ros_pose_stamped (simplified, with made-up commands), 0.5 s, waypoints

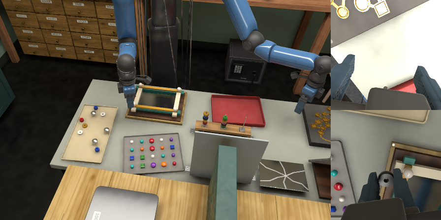R 388 -240 118, 4 -1 -100, -100 -5 -4, 24. L 548 529 137, 0 0 -100, 57 -82 0, 94. Base. Camera 1338 -244 1078, -67 12 -73, 17 99 0
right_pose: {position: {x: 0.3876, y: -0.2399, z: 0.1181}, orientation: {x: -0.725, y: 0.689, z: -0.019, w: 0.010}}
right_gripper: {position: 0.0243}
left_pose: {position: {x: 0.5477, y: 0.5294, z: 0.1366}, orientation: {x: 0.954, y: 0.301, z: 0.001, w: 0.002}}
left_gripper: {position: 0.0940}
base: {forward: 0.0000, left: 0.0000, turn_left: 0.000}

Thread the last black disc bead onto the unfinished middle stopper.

right_pose: {position: {x: 0.4339, y: -0.1233, z: 0.1420}, orientation: {x: -0.781, y: 0.622, z: -0.034, w: 0.049}}
right_gripper: {position: 0.0144}
base: {forward: 0.0001, left: 0.0000, turn_left: 0.000}
